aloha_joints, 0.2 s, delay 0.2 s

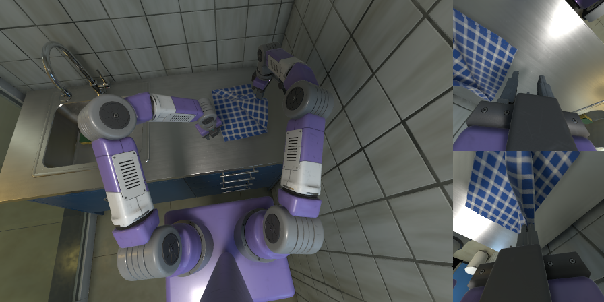R joints 10 58 8 56 -30 67 -43, 606 -248 155, 0 0 -100, 76 -65 0, 2. L joints 0 53 27 106 -69 43 -80, 465 -8 111, 17 -7 -98, -41 90 -13, 41. Torso joints 308. Camera 29 -9 884, 40 -6 -91, -15 -99 0
[0.000, 0.929, 0.469, 1.848, -1.210, 0.742, -1.395, 0.43, 0.169, 1.013, 0.148, 0.975, -0.522, 1.175, -0.745, 0.02, 0.308]

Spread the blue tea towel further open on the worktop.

[-0.123, 1.249, 0.555, 1.387, -1.059, 1.025, -1.878, 0.43, 0.168, 1.011, 0.148, 0.977, -0.522, 1.175, -0.744, 0.03, 0.308]
